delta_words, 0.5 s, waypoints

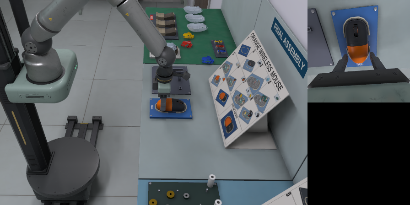R 57 807 917, 0 100 0, 0 0 -100, 64. Base. Camera 1648, 2 66 75, 100 -2 0

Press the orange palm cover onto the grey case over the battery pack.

R up 67 tipaway 0 B500500500
